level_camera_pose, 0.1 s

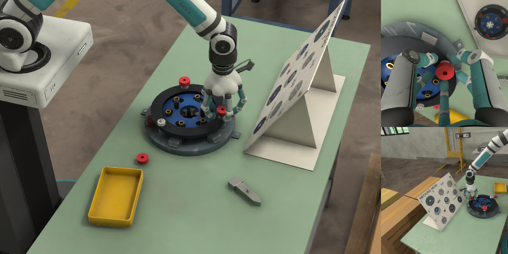R 67 1219 1381, 0 100 0, -33 0 -94, 49, tips 0 -33 146, 31 -10 146, 19 27 146, -19 26 146, -31 -10 147. Base. Camera 2108, -1 68 73, 100 2 0
R517805595500600500467500406049t500500500i500500500m500500500r500500500l500500500 B500500500

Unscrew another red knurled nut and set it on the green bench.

R517805595500600500429500429049t500501500
